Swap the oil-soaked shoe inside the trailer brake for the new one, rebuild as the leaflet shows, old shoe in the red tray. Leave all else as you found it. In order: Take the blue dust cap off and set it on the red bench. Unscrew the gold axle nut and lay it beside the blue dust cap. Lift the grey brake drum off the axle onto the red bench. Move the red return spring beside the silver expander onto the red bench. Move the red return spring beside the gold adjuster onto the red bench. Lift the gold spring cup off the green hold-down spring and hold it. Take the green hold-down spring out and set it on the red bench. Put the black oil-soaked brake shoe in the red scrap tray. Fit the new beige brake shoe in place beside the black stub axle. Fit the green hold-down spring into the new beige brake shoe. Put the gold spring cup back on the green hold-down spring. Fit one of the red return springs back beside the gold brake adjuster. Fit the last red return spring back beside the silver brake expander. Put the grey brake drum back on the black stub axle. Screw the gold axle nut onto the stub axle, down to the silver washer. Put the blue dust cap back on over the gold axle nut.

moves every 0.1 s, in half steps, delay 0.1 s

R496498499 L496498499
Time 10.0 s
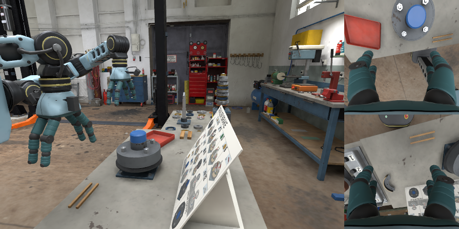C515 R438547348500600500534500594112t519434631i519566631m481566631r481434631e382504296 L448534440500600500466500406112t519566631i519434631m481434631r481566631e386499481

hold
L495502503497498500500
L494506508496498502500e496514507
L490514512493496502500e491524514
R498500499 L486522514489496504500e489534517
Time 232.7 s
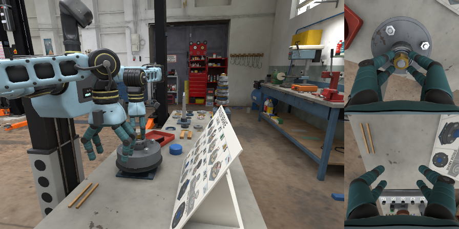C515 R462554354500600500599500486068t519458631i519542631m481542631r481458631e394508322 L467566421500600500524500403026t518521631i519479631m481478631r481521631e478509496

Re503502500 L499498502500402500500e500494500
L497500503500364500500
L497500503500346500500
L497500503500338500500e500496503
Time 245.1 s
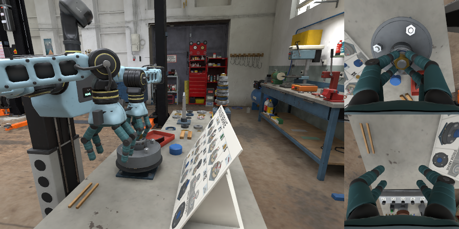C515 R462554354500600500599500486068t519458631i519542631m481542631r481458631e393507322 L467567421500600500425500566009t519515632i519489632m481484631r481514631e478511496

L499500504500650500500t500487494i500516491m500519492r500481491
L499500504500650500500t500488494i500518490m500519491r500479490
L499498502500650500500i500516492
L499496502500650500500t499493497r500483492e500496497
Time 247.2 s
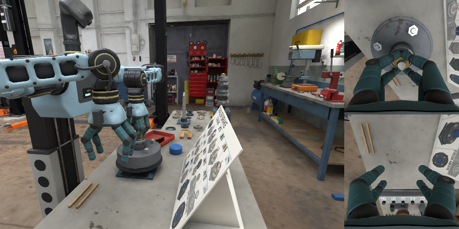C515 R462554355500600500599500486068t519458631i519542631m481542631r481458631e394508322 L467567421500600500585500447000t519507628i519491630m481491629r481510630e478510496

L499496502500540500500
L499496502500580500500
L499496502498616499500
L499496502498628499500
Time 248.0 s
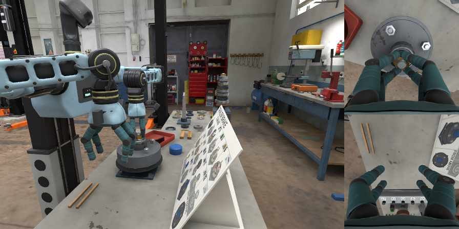C515 R462554355500600500599500486068t519458631i519542631m481542631r481458631e394508322 L467567421500600500518500402000t520505628i519490630m481493629r481510630e478510497

hold
hold
hold
hold
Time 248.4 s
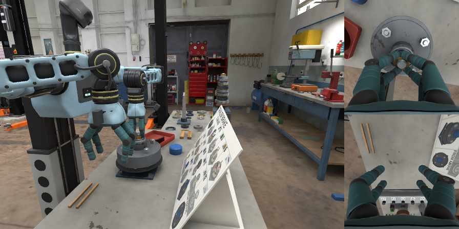C515 R462554355500600500599500486068t519458631i519542631m481542631r481458631e394508322 L467567421500600500508500400000t520505628i519489630m481494629r481511630e478511496

Lt499496498
Lt499501500i500511495m500505497r500489495
Lt499509502i500499499m500494501r500501499
Lt499515503i500491501m500486502r500509501
Lt499516503i500489501m500485502r500511501
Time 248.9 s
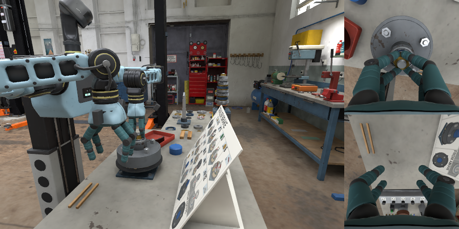C515 R462554355500600500599500486068t519458631i519542631m481542631r481458631e394508322 L467567421500600500507500400004t520508629i519488630m481492629r481512630e478511496

Lt499514502i500490501m500485502r500511501
Lt499506500i500494500m500488501r500505500
Lt499501500i500499500m500493501
L497496503t500498500m500500501
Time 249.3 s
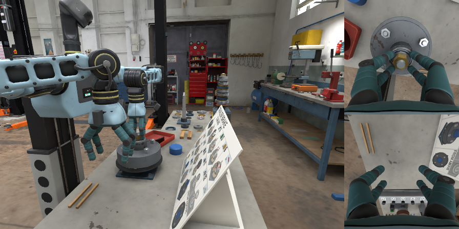C515 R462554354500600500599500486068t519458631i519542631m481542631r481458631e394508322 L467567420500600500507500400029t519523631i519478631m481476631r481521631e478510496

L497474503t500498500m500503500e501484498
L502450507500496500500t500506500i500493500m500496500r500508500e501472508
L526442532500476500500t500519500i500481500m500483499r500520500e503466531
L553450559500452500500t500520500i500480500m500481500r500520500
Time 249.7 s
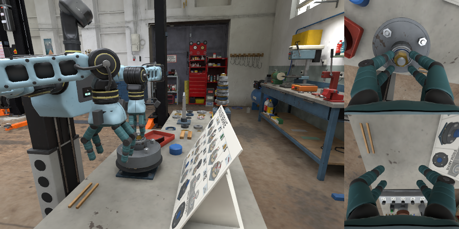C515 R462554354500600500599500486068t519458631i519542631m481542631r481458631e393507322 L467562421500600500508500400032t519524631i519476631m481475631r481524631e478509497

L578476582500430500500
L590502595500420500500
L595530599500416500500
L593548597500418500500
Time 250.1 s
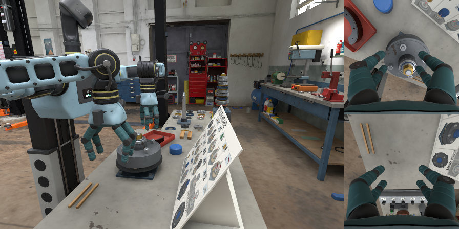C515 R462554355500600500599500486068t519458631i519542631m481542631r481458631e394508322 L479559432500600499542499409067t519542631i519459631m481459632r481541631e479506508

L590560595501420498500
L586570591503422500500
L582580586503426500500e487532557
L576590581501432498500e488530547
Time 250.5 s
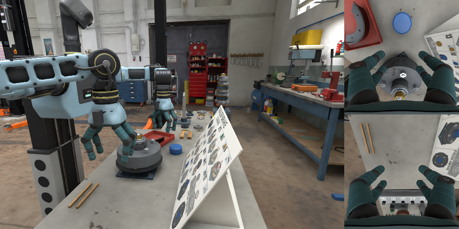C515 R462554354500600500599500486068t519458631i519542631m481542631r481458631e393508322 L493568447499600500576500435068t519542631i519458631m481458631r481542631e478510521

L565600569501442498500
L551606558501454498500
L532592537501470498500
L516572521
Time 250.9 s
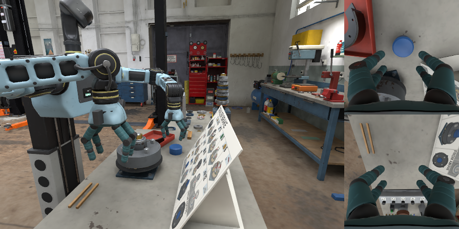C515 R462554355500600500599500486068t519458631i519542631m481542631r481458631e393508322 L504584457499600500592501461068t519542631i519458631m481458631r481542631e476516527

L505544509
L499522504498498499500
hold
hold
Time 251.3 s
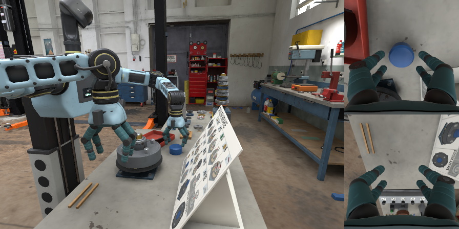C515 R462554354500600500599500486068t519458631i519542631m481542631r481458631e393508322 L505591458500600500594500466068t519542631i519458631m481458631r481542631e476520527

hold
L499498502
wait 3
L497522500
L497544500t500495500i500505500m500504500r500495500
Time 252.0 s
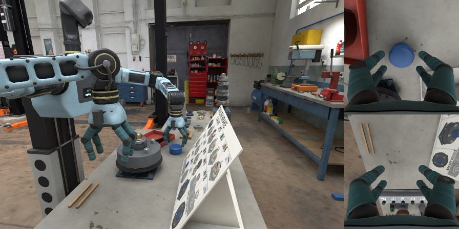C515 R462554355500600500599500486068t519458631i519542631m481542631r481458631e393508322 L505591458500600500594500466068t519542631i519458631m481458631r481542631e475520528

L497554500
L499546502t500495500r500495500
L499530502t500495500i500505500m500504500r500495500
Lt500495500i500505500m500505500r500495500
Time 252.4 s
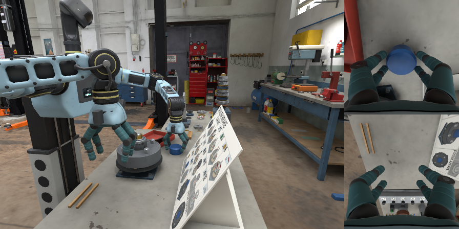C515 R462554354500600500599500486068t519458631i519542631m481542631r481458631e393508322 L505598458500600500594500466059t519537631i519462631m481461631r481537631e475523526

Lt500495500i500505500r500495500
Lt500499500i500500499m500505500r500495500
Li500501500m500501500r500499500
Lt500486497i500522495m500521495r500479495
Lt500473491i500542485m500540485r500461485
Lt500464486i500552474m500552474r500449474
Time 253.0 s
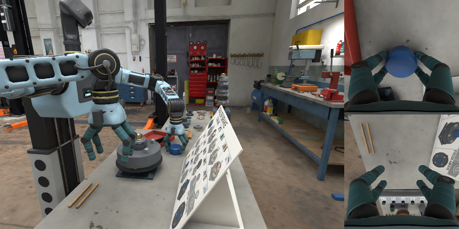C515 R462554354500600500599500486068t519458631i519542631m481542631r481458631e393508322 L505600458500600500594500466052t519533631i519465631m481465631r481533631e475524526

L499494502
L497470500i500551474r500452475
L494442498t499468488
L486406491
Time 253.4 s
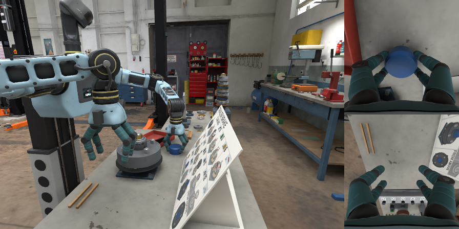C515 R462554355500600500599500486068t519458631i519542631m481542631r481458631e393508322 L505599458500600500594500466048t520531630i519466631m481467631r481531630e475524526

L475382480e508448499
L460372464e510440490
L445374450
L430386437
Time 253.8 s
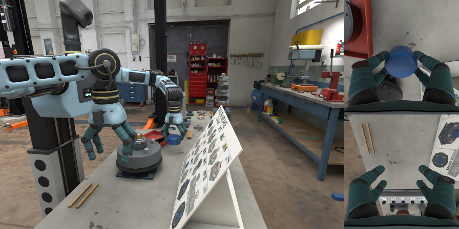C515 R462554355500600500599500486068t519458631i519542631m481542631r481458631e393508322 L502583455500600499594500466048t520531630i519467631m481467631r481531630e476517527

L420396427
L412408418
L406418413
L402430409
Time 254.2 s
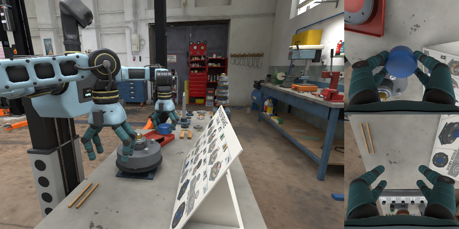C515 R462554355500600500599500486068t519458631i519542631m481542631r481458631e393508322 L491567445500600500594500466048t520531630i519467631m481467631r481531630e478510520

L398442406
L398456406
L405472411e493478404
L427494432e493490424
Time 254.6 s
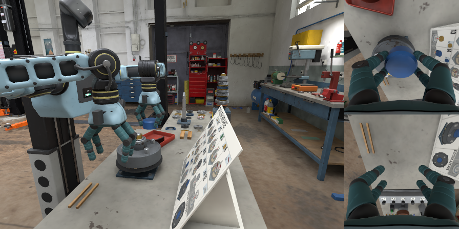C515 R462554354500600500599500486068t519458631i519542631m481542631r481458631e393508322 L476557430500600500594500466048t520531630i519467631m481467631r481531630e479506506

L452512458
L476516483
hold
hold
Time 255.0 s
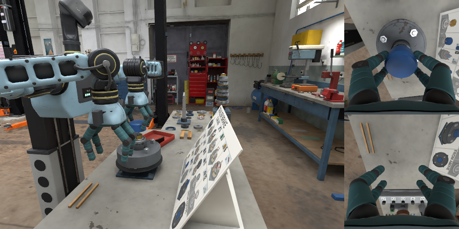C515 R462554354500600500599500486068t519458631i519542631m481542631r481458631e394508322 L467557421500600500594500466048t520531630i519467631m481467631r481531630e478505497

hold
L497500500
hold
hold
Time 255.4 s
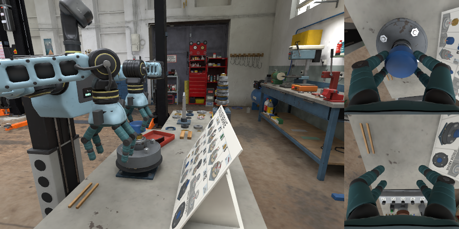C515 R462554355500600500599500486068t519458631i519542631m481542631r481458631e394508322 L467558421500600500594500466048t520531630i519467631m481467631r481531630e478505496

hold
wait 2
L500512503
L500524503
L502534504
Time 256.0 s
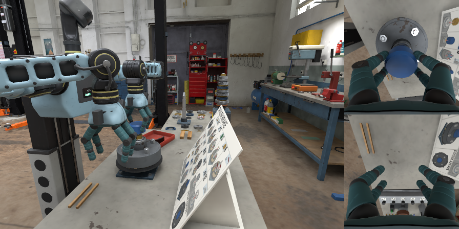C515 R462554354500600500599500486068t519458631i519542631m481542631r481458631e394508322 L467558420500600500594500466048t520531630i519467631m481467631r481531630e478506496

L502538504
L501534506i501551474m501550475r501452475
L500528503i501551474m501550475r501452475
L497524503i501551474m501550475r501452475
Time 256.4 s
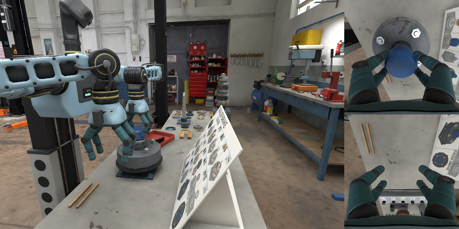C515 R462554354500600500599500486068t519458631i519542631m481542631r481458631e394508322 L467564421500600500594500466048t520531630i519467631m481467631r481531630e478508497

L497520503i501551473m501550474r501452474
L497514503i501551473m501550474r501452474
Li501551473m501550474r501452474
Li501551473m501550474r501452474
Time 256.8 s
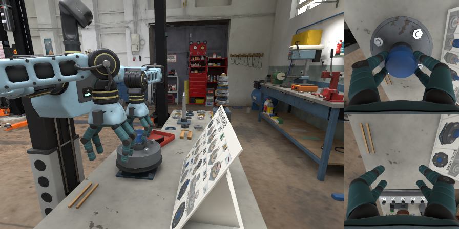C515 R462554354500600500599500486068t519458631i519542631m481542631r481458631e394508322 L467567421500600500594500466048t520531630i519467631m481467631r481531630e478510497

Li501551473m501550474r501452474
L499500502i501551473m502550474r501452474
Li502551473m502550474r502452474
L499502502i502551474m502550474r502452474
L499508502i502550474m502550474r502452474
L499514502i502551474m502550474r502452474
L499522502i502551474m502550474r502452474
L499528502i502550474m502550474r502452474
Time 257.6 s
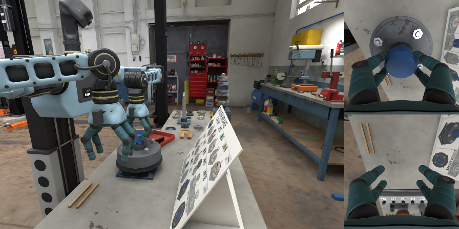C515 R462554355500600500599500486068t519458631i519542631m481542631r481458631e394508322 L467568421500600500594500466048t520531630i519467631m481467631r481531630e478510497

L500526503
L500526503
hold
hold
L500516503
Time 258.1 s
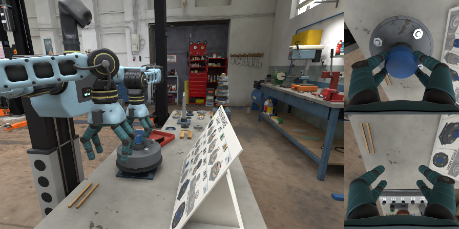C515 R462554355500600500599500486068t519458631i519542631m481542631r481458631e394508322 L467568421500600499594500466048t520531630i519467631m481467631r481531630e478511496

L500508503
L500500503
L500494503
hold
L500494503
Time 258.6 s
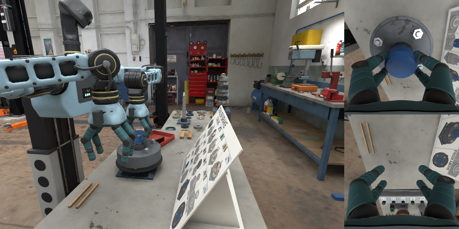C515 R462554354500600500599500486068t519458631i519542631m481542631r481458631e394508322 L467568421499600500594501466048t520531630i519467631m481467631r481531630e478511497

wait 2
Lt499483496i500528492m500528492r500473492
Lt500499500i500499500m500499500r500499500
Lt500502500i500498500m500498500r500502500
Lt500504500i500497500m500497500r500504500
L497496503t500511500i500492500m500492500r500510500
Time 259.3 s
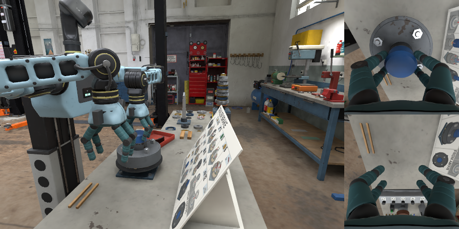C515 R462554354500600500599500486068t519458631i519542631m481542631r481458631e394508322 L467568421500600500594500466052t520532630i519464631m481464631r481533631e478511497

Lt499512501i500491500m500491500r500512500
Lt499508501i500493500r500508500
Li500498500m500497500
Lm500501500
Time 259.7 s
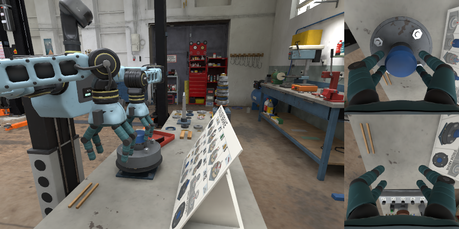C515 R462554355500600500599500486068t519458631i519542631m481542631r481458631e394508322 L467567421500600500594500466071t519543631i519456631m481456631r481543631e478510497

hold
Rt500488500i500512500m500512500r500488500 L497486503i500501500
Rt500484500i500516500m500516500r500484500 L497460503
L501430511e501466508
L504408527e501452521
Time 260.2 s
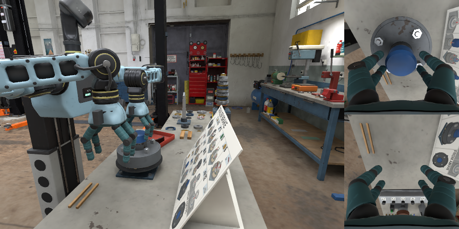C515 R462554354500600500599500486084t519449631i519550631m481550632r481450631e394508322 L467565421500600500594500466071t519544631i519456631m481457631r481543631e478510497

L508406556t500512500i500488500m500488500r500512500
L514420590500498500500t500515500i500486500m500485500r500515500
L520438617t500513500i500487500
L523454636
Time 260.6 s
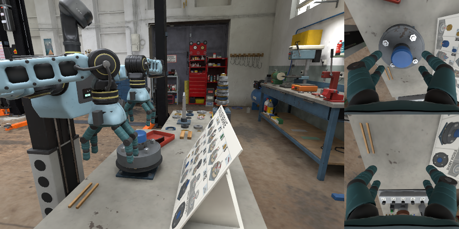C515 R462554354500600500599500486099t519442631i519558631m481558631r481442631e394508322 L468552427500600499594500466087t519552632i519449631m481450632r481551631e479503503

L524466644502498501500r500503500
L523476646503496500500e472498638
L524482647e460500640
L524486647503496500500
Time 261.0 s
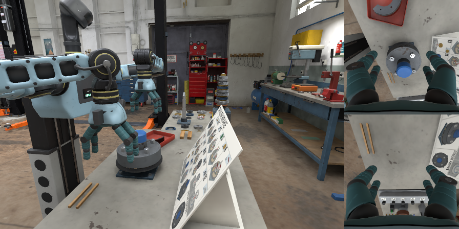C515 R462554355500600500599500486100t519442631i519558631m481558631r481442631e393508322 L473545448500600499594499467099t519558631i519443631m481442631r481558631e477502524

L526488648
L525490650502496501500
L525492650
L525494650
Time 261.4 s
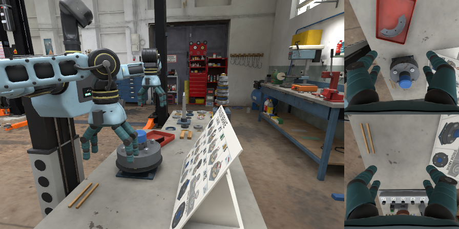C515 R462554355500600500599500486100t519442631i519558631m481558631r481442631e393508322 L477543470501600499595499469099t519558631i519443631m481442631r481558631e468503545

L522496637
L517498618503498500500
L513500585
L507500552
